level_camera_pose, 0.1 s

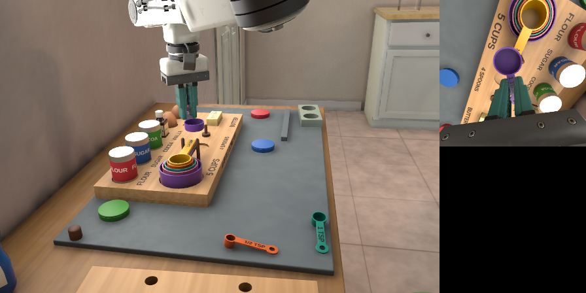R -83 290 831, 0 100 0, -92 0 -39, 12. Base. Camera 436, -2 41 91, 100 4 0
R479573458500600500408500461012 B500500500

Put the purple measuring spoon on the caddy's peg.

R481574463500600500403500477009
